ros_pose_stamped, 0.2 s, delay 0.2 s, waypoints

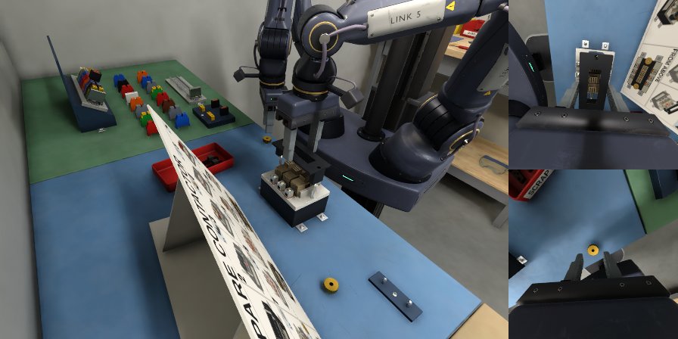R 280 -177 60, 0 0 -100, -59 -81 0, 38. L 418 49 150, 0 1 -100, 99 -16 0, 53. Camera 834 342 479, -55 -56 -61, -74 67 5
right_pose: {position: {x: 0.2800, y: -0.1770, z: 0.0602}, orientation: {x: 0.950, y: -0.312, z: -0.002, w: 0.001}}
right_gripper: {position: 0.0380}
left_pose: {position: {x: 0.4182, y: 0.0487, z: 0.1502}, orientation: {x: -0.761, y: -0.648, z: -0.002, w: 0.002}}
left_gripper: {position: 0.0529}

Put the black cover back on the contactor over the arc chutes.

right_pose: {position: {x: 0.2804, y: -0.1766, z: 0.0604}, orientation: {x: 0.950, y: -0.312, z: -0.002, w: 0.001}}
left_pose: {position: {x: 0.4180, y: 0.0490, z: 0.1393}, orientation: {x: -0.760, y: -0.650, z: -0.003, w: -0.001}}
left_gripper: {position: 0.0460}
